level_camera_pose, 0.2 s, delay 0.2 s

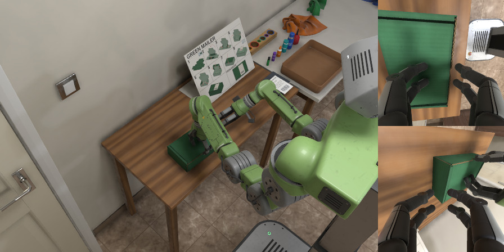R 156 1305 1044, -71 68 -16, -47 -64 -61, 25, tips 18 -21 147, 18 21 146, -18 22 146, -18 -20 147. L 63 1321 918, 5 100 -6, 67 -8 -74, 53, tips 19 35 146, 18 -34 146, -18 -34 147, -18 34 146. Base. Camera 2182, 0 79 61, 100 0 0
R539826511429568484453436439025t500500500i500500500m500500500r500500500 L516830480505600494567492426053t500500500i500500500m500500500r500500500 B500500500

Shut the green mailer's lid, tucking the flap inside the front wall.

R541825513431571488447438442025m500501500 L516828480506600493567491427048t500495500i500505500m500505500r500495500
